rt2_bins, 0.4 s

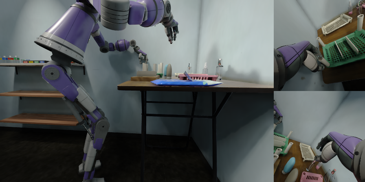R 517 -232 1000, 50 29 -82, 71 41 58, 24, tips 15 27 125, 23 66 125, 6 67 126, -10 40 66. L 577 279 890, 0 -3 -100, -95 31 -1, 28, tips 15 -26 125, 24 -69 126, 6 -69 127, -10 -40 66. Base. Camera -24 -887 806, 41 90 -16, 91 -41 0

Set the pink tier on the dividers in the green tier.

0 128 128 128 128 128 128 190 128 128 128 128 128 128 128 128 128 128 128 128 128 128 135 128 128 128 185 128 128 128 128 129 127 128 130 126 128 128 128 128 128 128
